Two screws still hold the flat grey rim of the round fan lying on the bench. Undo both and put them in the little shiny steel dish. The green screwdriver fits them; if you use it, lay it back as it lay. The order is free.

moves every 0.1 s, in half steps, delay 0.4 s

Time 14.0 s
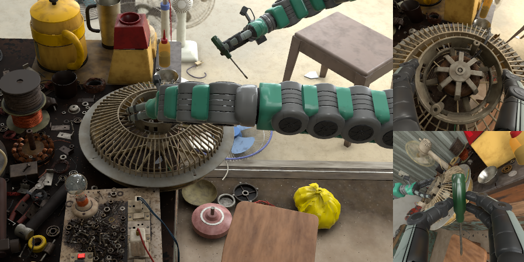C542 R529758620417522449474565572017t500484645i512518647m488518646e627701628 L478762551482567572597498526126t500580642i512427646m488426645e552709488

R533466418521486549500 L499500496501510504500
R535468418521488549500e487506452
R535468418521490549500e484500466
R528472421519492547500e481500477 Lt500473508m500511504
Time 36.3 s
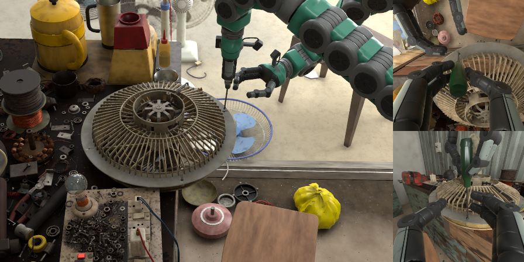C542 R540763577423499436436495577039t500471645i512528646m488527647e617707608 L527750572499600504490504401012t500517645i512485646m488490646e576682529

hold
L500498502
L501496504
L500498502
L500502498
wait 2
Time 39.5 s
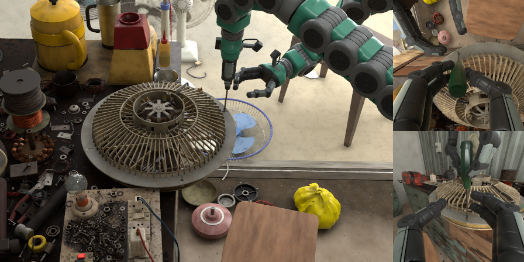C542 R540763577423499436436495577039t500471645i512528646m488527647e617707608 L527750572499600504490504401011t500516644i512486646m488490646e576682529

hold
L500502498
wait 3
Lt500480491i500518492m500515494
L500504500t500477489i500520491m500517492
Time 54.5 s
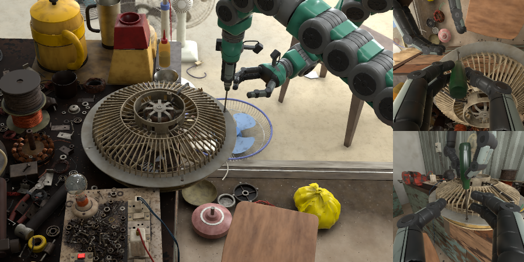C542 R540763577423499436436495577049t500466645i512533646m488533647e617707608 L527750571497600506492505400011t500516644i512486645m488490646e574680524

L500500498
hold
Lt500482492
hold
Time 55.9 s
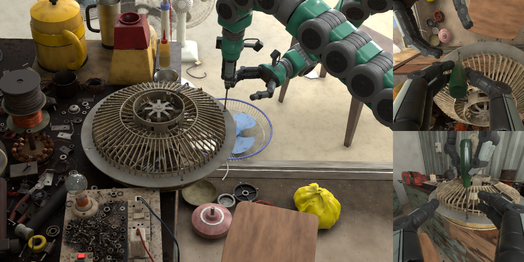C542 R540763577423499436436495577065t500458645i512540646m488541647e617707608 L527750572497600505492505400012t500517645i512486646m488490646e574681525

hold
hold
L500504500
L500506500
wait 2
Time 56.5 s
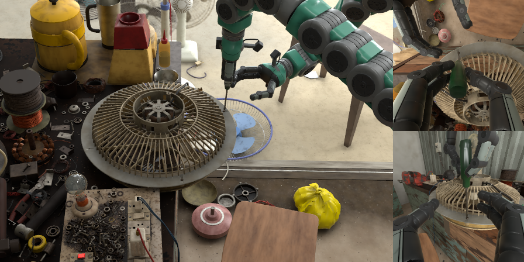C542 R540763577423499436436495577065t500458645i512540646m488541647e617707608 L527750572497600505492505400012t500517645i512486646m488490646e574680525

L500500500t500478489i500518492m500516492
L500498500t500481491i500516493m500514494
L500498502t500482492i500515494m500513494
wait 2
L498502498
hold
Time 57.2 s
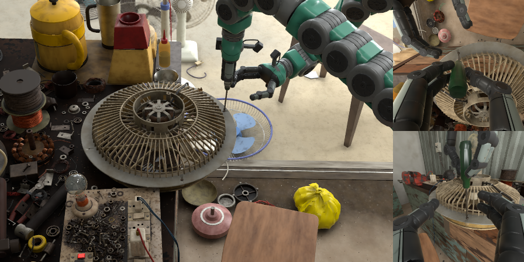C542 R540763577423499436436495577065t500458645i512540646m488541647e617707608 L527750572497600505492505400012t500517645i512486646m488490646e574680525

hold
hold
L502496500
L502492500
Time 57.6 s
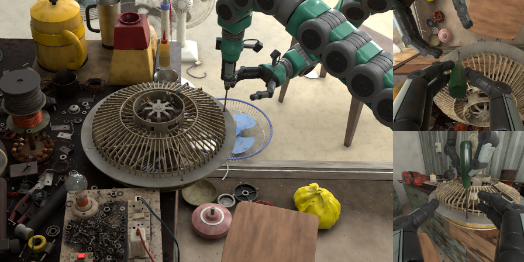C542 R540763577423499436436495577065t500458645i512540646m488541647e617707608 L527750572497600505492505400012t500517645i512486646m488490646e574681525

L500494502
L499498504
L500502502
L500502498
hold
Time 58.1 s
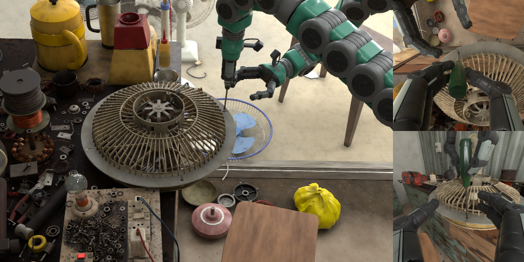C542 R540763577423499436436495577065t500458645i512540646m488541647e617707608 L527749572497600505492505400012t500517645i512486646m488490646e574680525

hold
hold
L500498502
L501498504
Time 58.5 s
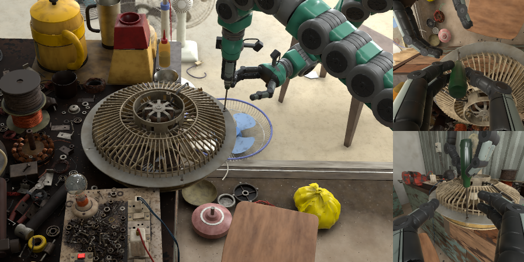C542 R540763577423499436436495577065t500458645i512540646m488541647e617707608 L527750572497600505492505400012t500517645i512486646m488490646e574680525

hold
L500500498
hold
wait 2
L500500502
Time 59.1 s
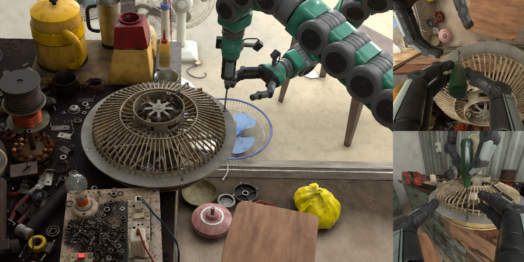C542 R540763577423499436436495577065t500458645i512540646m488541647e617707608 L527750572497600505492505400012t500517645i512486646m488490646e574681525

L501498504
L500500502
hold
L500500498
hold
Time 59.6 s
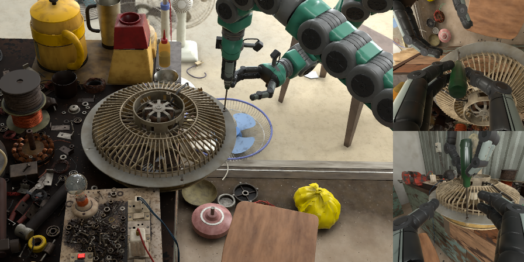C542 R540763577423499436436495577065t500458645i512540646m488541647e617707608 L527750572497600505492505400012t500517645i512486646m488490646e574681525

hold
hold
L500500498
hold
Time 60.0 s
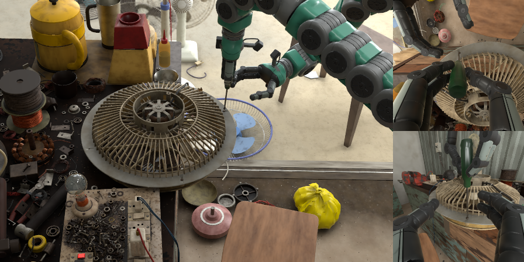C542 R540763577423499436436495577065t500458645i512540646m488541647e617707608 L527750572497600505492505400012t500517645i512486646m488490646e574681525

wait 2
L500496500
L500494502
L498496509
L497500515e499520518
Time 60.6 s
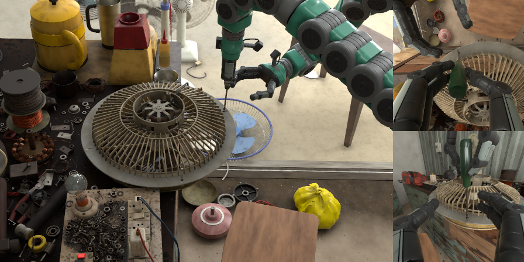C542 R540763577423499436436495577065t500458645i512540646m488541647e617707608 L527750572497600505492505400012t500517645i512486646m488490646e574680525

hold
hold
L500502498
hold
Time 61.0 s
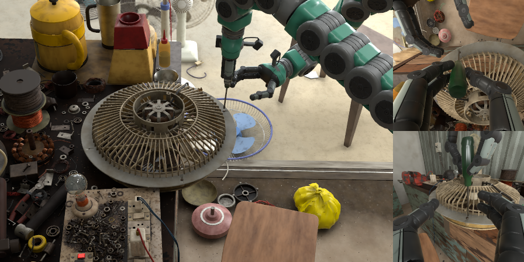C542 R540763577423499436436495577065t500458645i512540646m488541647e617707608 L526749573497600506492505400012t500517645i512486646m488490646e574683526

L500500500
hold
L502500498
L506502491
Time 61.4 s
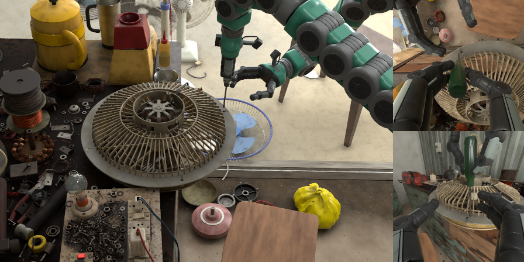C542 R540763577423499436436495577065t500458645i512540646m488541647e617707608 L526749574497600505492505400012t500517645i512486646m488490646e574683527

L506502489500500502500
L502500491
hold
L500500498
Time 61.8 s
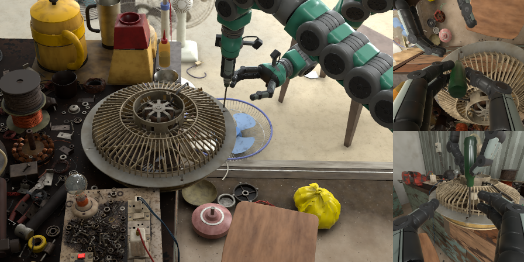C542 R540763577423499436436495577065t500458645i512540646m488541647e617707608 L527750573498600505492505400012t500517645i512486646m488490646e574681527

hold
hold
hold
L500502500
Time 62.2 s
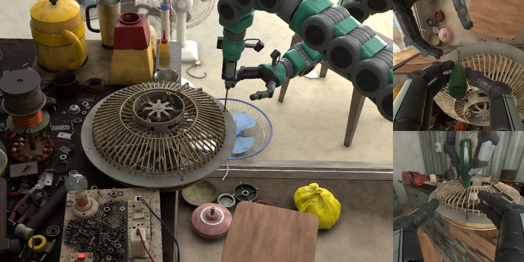C542 R540763577423499436436495577065t500458645i512540646m488541647e617707608 L527750572496600506492505400012t500517645i512486646m488490646e576678525

L500504500
L500504500
L500504500
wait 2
Lt500480490i500517492m500515493
Lt500477489i500519491m500517492
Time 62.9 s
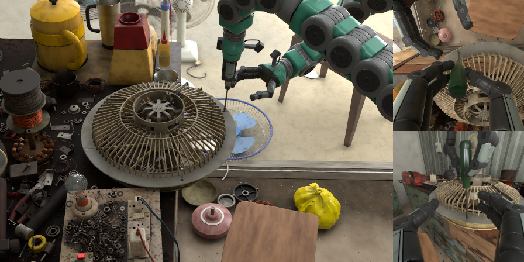C542 R540763577423499436436495577065t500458645i512540646m488541647e617707608 L527750572496600506492505400012t500517645i512486646m488490646e576678525

L500502498t500475487i500521490m500519491
hold
hold
Lt500478489i500519492m500517492
Lt500475487i500521490m500519490
Lm500519491
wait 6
L500502498
hold
hold
hold
hold
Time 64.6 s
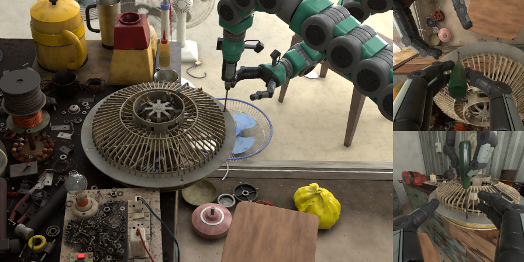C542 R540763577423499436436495577065t500458645i512540646m488541647e617707608 L527750572496600506492505401011t500516644i512486645m488490646e576678525

hold
L500498500
L500494502
L501494504t500477489i500519492m500517492
L501494506t500483492i500515494m500513494
L500500502
L500502498
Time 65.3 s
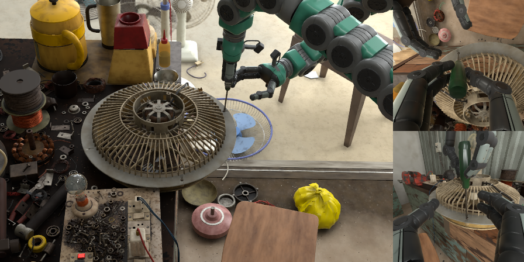C542 R540763577423499436436495577065t500458645i512540646m488541647e617707608 L527750571497600506492505400011t500516644i512486645m488490646e576678525

hold
L498500500
hold
hold
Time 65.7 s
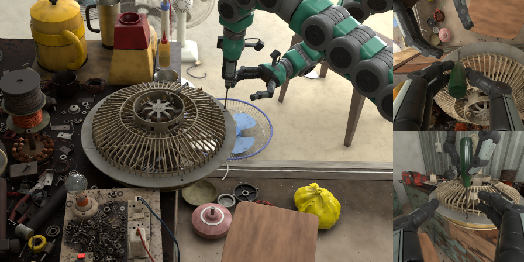C542 R540763577423499436436495577065t500458645i512540646m488541647e617707608 L527750572496600506492505400012t500517644i512486646m488490646e576678525

L502498502
L503496504
L500500502
L498504498
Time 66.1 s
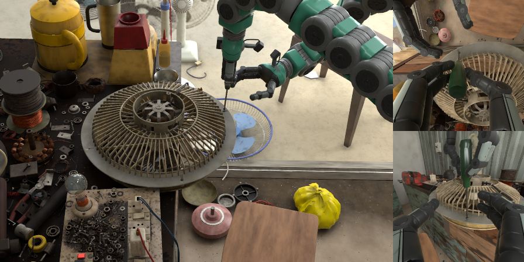C542 R540763577423499436436495577065t500458645i512540646m488541647e617707608 L527750572496600506492505400012t500517644i512486646m488490646e576679525

hold
hold
hold
hold
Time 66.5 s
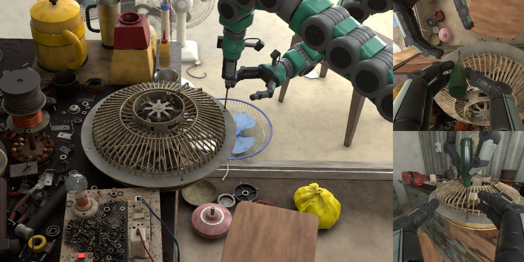C542 R540763577423499436436495577065t500458645i512540646m488541647e617707608 L527750572496600506492505400012t500517644i512486646m488490646e576679526

L500500498
hold
hold
hold
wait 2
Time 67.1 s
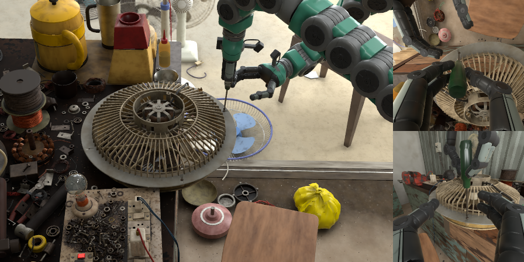C542 R540763577423499436436495577065t500458645i512540646m488541647e617707608 L527750572496600506492505400012t500517644i512486646m488490646e576678525

L500502500
L500504500
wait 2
L500498500t500478490i500518492m500516493
L500494500t500476488i500520491m500518491
L500494502t500477489m500517492
L503494504t500483493i500515494m500513495
L503498504
L500502500
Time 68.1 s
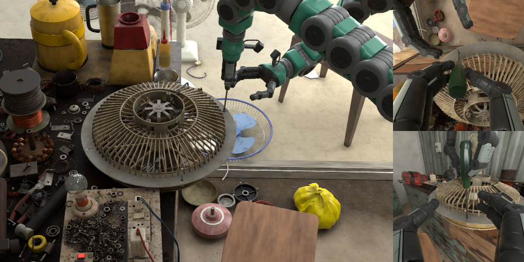C542 R540763577423499436436495577065t500458645i512540646m488541647e617707608 L527750572496600506492505400011t500517644i512486646m488490646e576678525

L498504498t500482492m500513494
hold
hold
hold
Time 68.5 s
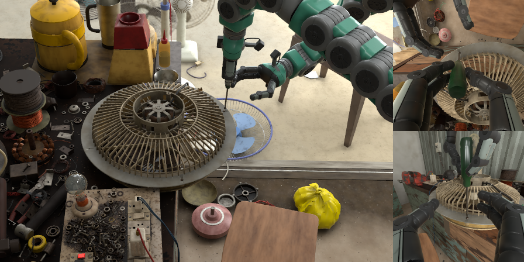C542 R540763577423499436436495577065t500458645i512540646m488541647e617707608 L527749572496600506492505400012t500517645i512486646m488490647e576679526

L500500498
L500502498
hold
hold
hold
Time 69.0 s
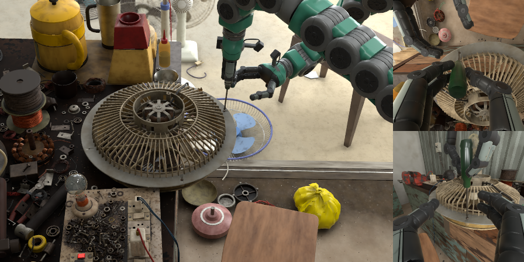C542 R540763577423499436436495577065t500458645i512540646m488541647e617707608 L527750572496600506492505400012t500517645i512486646m488490646e576679525

L500496502
L501494504
L500498502
L500502498
hold
